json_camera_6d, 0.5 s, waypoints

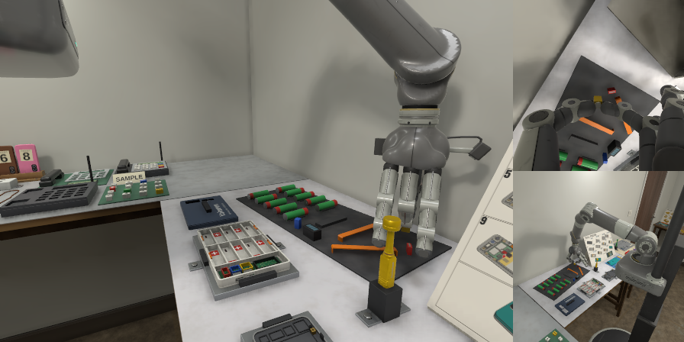R 278 93 503, 0 98 20, -54 17 -83, 7, tips 0 -17 158, 30 110 169, 0 13 160, -30 110 169. Camera 270, -3 -97 -24
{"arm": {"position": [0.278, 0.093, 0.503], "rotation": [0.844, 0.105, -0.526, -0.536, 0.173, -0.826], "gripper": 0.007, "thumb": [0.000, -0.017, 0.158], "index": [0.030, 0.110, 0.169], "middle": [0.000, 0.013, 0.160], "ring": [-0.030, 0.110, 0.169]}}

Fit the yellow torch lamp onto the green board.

{"arm": {"position": [0.125, 0.096, 0.501], "rotation": [0.991, 0.006, -0.135, -0.134, 0.200, -0.971], "gripper": 0.000, "thumb": [0.000, -0.013, 0.156], "index": [0.030, 0.105, 0.172], "middle": [0.000, 0.009, 0.158], "ring": [-0.030, 0.105, 0.172]}}
